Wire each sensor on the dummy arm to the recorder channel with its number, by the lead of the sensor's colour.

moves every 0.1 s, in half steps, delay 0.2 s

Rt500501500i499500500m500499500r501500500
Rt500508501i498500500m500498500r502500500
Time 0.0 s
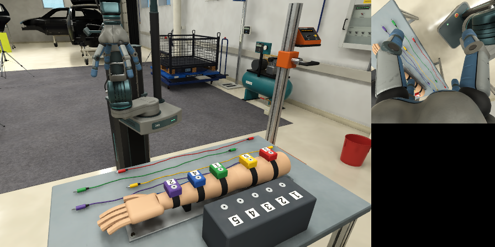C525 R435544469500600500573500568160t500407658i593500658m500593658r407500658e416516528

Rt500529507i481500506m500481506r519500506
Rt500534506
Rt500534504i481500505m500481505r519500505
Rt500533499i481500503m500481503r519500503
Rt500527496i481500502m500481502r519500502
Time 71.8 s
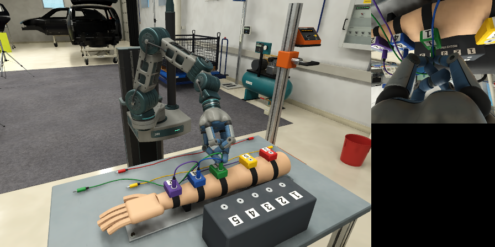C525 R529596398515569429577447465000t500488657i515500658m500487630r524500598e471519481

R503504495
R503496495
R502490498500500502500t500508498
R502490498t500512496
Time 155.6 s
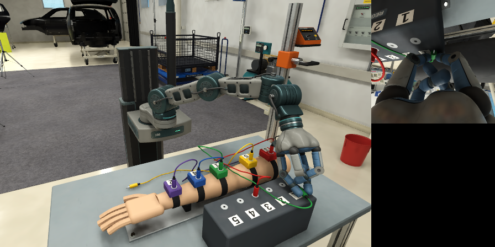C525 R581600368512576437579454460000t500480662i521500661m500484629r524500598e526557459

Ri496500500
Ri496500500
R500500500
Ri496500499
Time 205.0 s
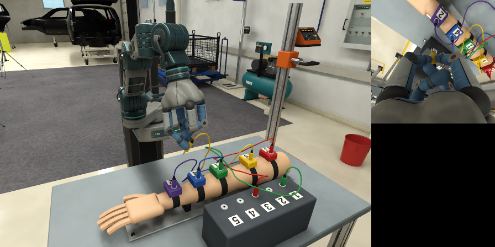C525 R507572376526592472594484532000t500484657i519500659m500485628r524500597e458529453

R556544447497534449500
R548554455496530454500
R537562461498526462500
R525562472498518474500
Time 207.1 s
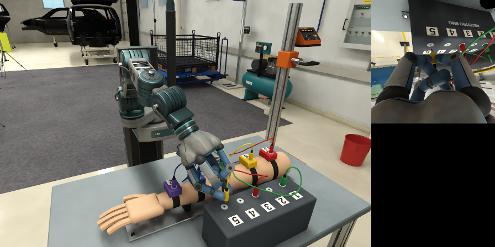C525 R525594358555570454580440503000t500484657i519500659m500485628r524500597e457535450

R500510500
R500508500
R500506500
R500508500
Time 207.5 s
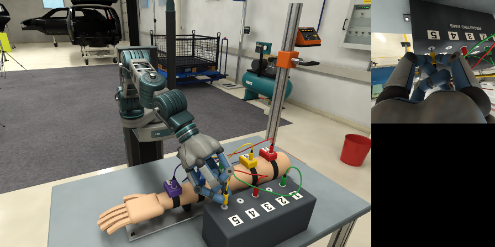C525 R525596358554570453580440502000t500484657i519500659m500485628r524500597e457535449

R500508500
R500504500
R500504500
hold
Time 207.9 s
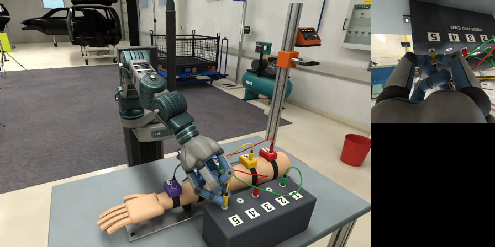C525 R525597358554570453580440502000t500484657i519500659m500485628r524500597e457536449

hold
hold
R500504500500506500500
R500506502500510500500
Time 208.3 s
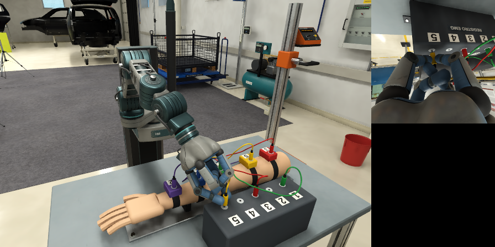C525 R525597358554570453580440502000t500484657i519500659m500485628r524500597e457536449

R502506498500496500500
R503508495500482500500
R501508496500488500500
R500504500500504500500
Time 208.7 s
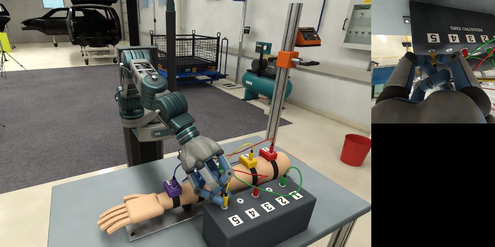C525 R525598358555570455580440504000t500484657i519500659m500485628r524500597e457536448

hold
hold
hold
hold
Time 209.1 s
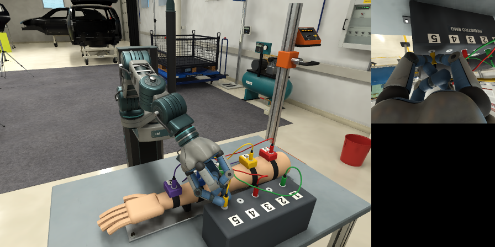C525 R525598358554570454580440503000t500484657i519500659m500485628r524500597e457536449

Rt500487499i508500500
Rt500490498
Rt500490497i507500499
Rt500493500i505500500
Rt500499502i500500499
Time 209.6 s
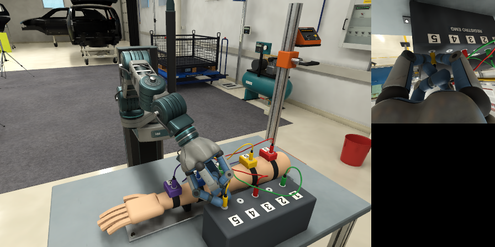C525 R525599358554570454580440503000t500476656i524500659m500484629r524500597e457536449

Rt500502503
R500500500
Ri498500500
Ri499500500
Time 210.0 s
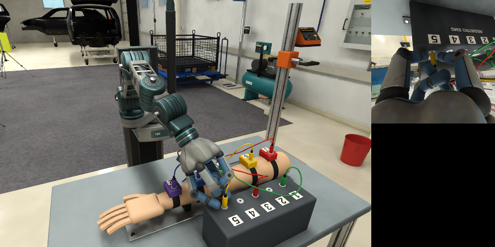C525 R525598358554570454580440503000t500475657i525500658m500484629r524500597e457536449

hold
hold
R502492500495500505500
R504484499490500510500
R508480500487502515500
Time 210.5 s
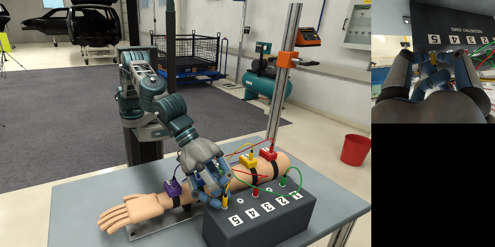C525 R525598357553570453581441504000t500475658i525500658m500484629r524500597e458536449

R506480501489502515500
R504486501492500510500
R502490500495500505500
R500496500497500503500
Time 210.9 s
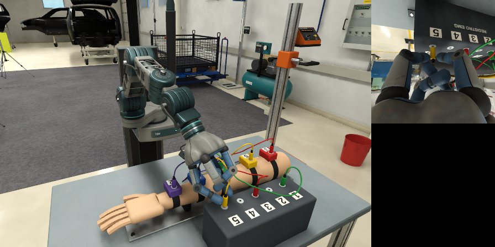C525 R526594357547571447586449508000t500475658i525500658m500484629r524500597e460533453

hold
R500500500
hold
hold
Rt500512501i493500501
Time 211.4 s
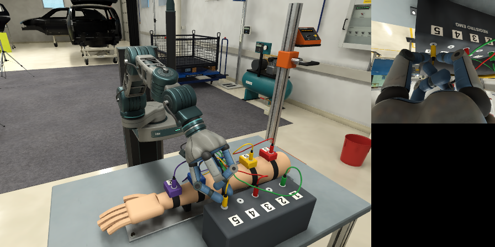C525 R526594357546571446586450508000t500475658i525500658m500484629r524500597e461533453

hold
Rt500514499i492500500
Rt500513496i490500498
Rt500520492i488500497
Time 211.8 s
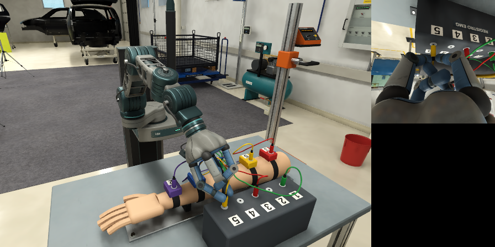C525 R526594357546571446586450508000t500483660i520500659m500485630r524500598e461533453

Rt500522490i488500496
Rt500524488i487500495
Rt500527483i485500493
Rt500528482
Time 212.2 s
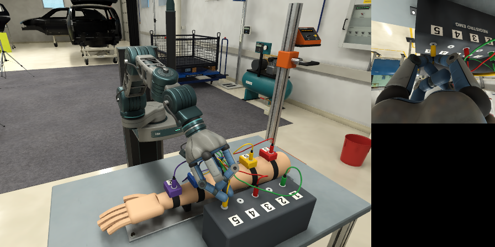C525 R526594357546571446586450508000t500487660i516500659m500487631r524500598e461533453

hold
hold
R500504500
R500508500
R498516500
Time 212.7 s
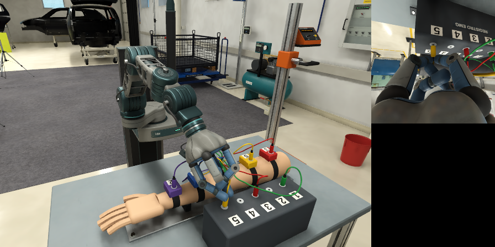C525 R526594357546571446586450508000t500488659i515500659m500488631r524500598e461533453

R498522500
R500528500t500507495
R500532500t500511492
R500534500t500514490
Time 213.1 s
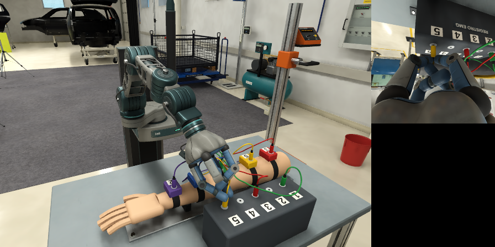C525 R526595358547570446586450509000t500488659i515500659m500488631r524500598e461533453

R500540500t500519488
R500544500t500523487
R500546500t500522488
R500546502t500506499
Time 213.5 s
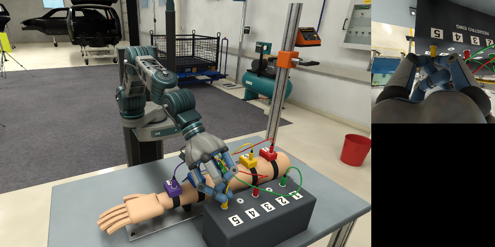C525 R526595357547569445586449510000t500487657i514500658m500487629r524500598e461533453

R500548502t500510498
Rt500514497
R500546500
R500536500t500518493
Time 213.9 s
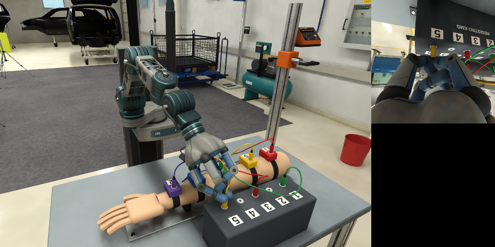C525 R526596357547568444586449510000t500487659i511500657m500487630r524500598e461533453

R498524500t500522489
R498512500
R498500500
R498494502
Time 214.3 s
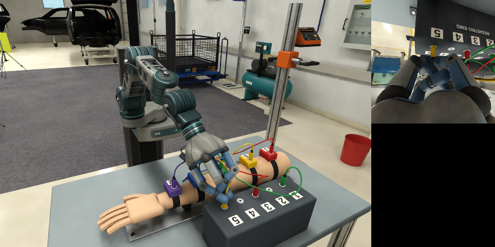C525 R526595357546569445586450509000t500488661i512500658m500489632r524500598e461533453

R498490502t500506494
Rt500503495
Rt500502495
Rt500509492i489500494
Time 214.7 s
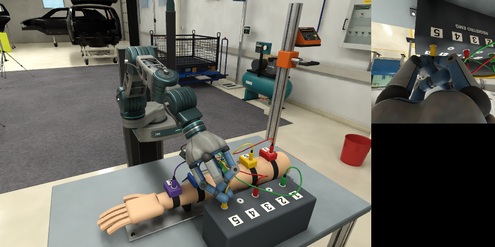C525 R526595358546571446586450508000t500486660i512500658m500488631r524500598e461533453

Rt500517488i491500495
Rt500524486i490500495
Rt500495497i507500500
Rt500490497
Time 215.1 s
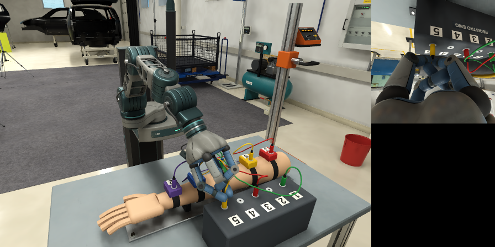C525 R527594357546571446586450509000t500485657i506500655m500485629r524500598e461533453

hold
Rt500485500i507500500
Rt500490503i507500500
Rt500494503i507500499
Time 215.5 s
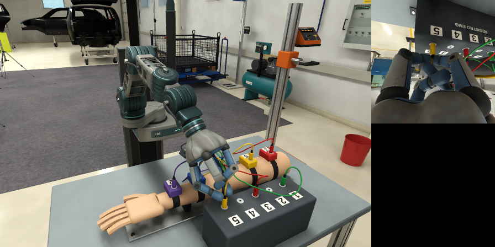C525 R526594358546570446586450509000t500475654i513500655m500484629r524500598e461532453

Ri507500499
Rt500502501i511500501
Rt500503501i510500503
Ri507500503
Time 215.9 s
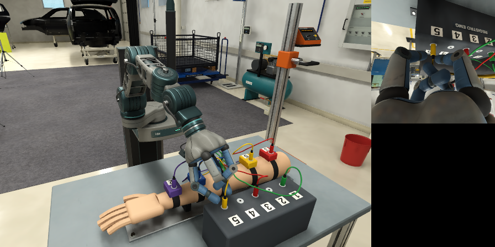C525 R526594358546571446586450508000t500469657i522500655m500484629r524500598e461532453

Rt500502500
hold
hold
R495488507
R491476516502502500500
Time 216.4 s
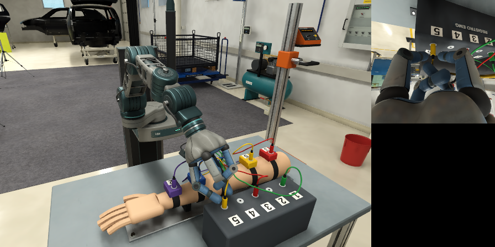C525 R526594358546571446586450508000t500472658i529500658m500484629r524500598e461532453

R488466531506506499500
R491462543514512497500
R496466548525520495500e493484526
R502472549535530491500
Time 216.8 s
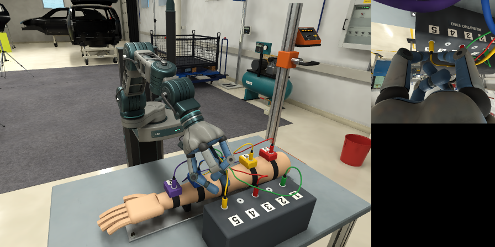C525 R524588364545572447586449502000t500472658i529500658m500484629r524500598e458528459

R507480550541536489500
R509486553545538488500
R513490559547540488500
R515494560548540488500
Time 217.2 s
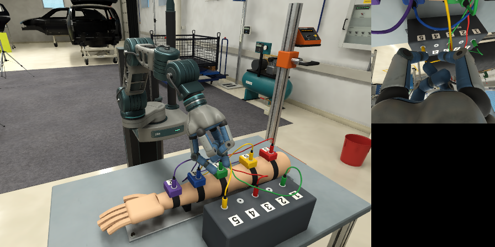C525 R525583375539582458578446468000t500472658i529500658m500484629r524500598e460526461

R520500563548540488500
R522504563548540488500
R522508567548540486500
R525512568546540486500
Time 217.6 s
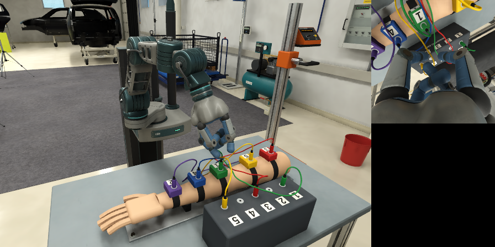C525 R529583388538589476559457431000t500472658i529500658m500484629r524500598e462525461

R527516570548538488500
R528520572548538488500
R528524572548540486500
R530526573548540486500
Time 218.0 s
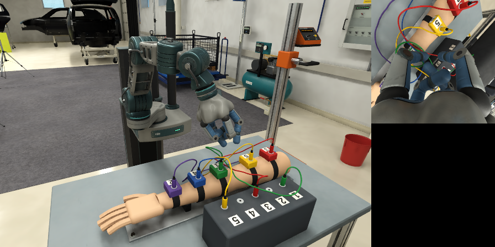C525 R534586403542590495532480408000t500472658i529500658m500484629r524500598e464525460

R530528571548540486500
R531532569548540488500
R531534569548538486500
R531538567548538486500
